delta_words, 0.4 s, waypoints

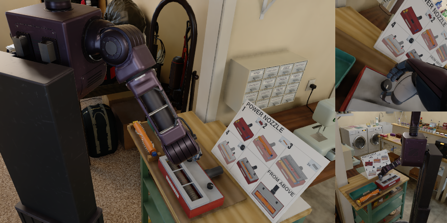R 129 781 812, 0 100 -1, 99 0 15, 32, tips 13 17 104, 20 61 105, 6 61 106, -8 33 56, -18 33 50. Base. Camera 854, 2 56 83, 100 -4 0

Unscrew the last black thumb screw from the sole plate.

R left 1 up 1 away 1 tipaway 0 close 6t499505500i500495500m500494500r500500499l500500500 B500500500
